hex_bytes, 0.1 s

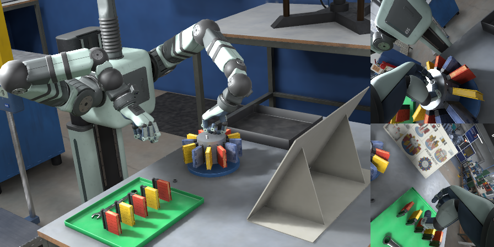R -163 603 1397, 2 100 0, 77 -2 -64, 13, tips 14 21 90, 14 58 91, 5 36 62, -8 34 55. L 33 683 1597, 0 100 1, 91 0 -41, 4, tips 14 -29 91, 15 -54 91, 5 -37 63, -8 -34 56. Base. Camera 784, -3 37 93, 100 9 0

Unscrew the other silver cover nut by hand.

800800800800800800D4D8008008008008008008008008008008008008057F97FE80580353EFD87FE7E27E980182D7E68008017F2800800800800800800
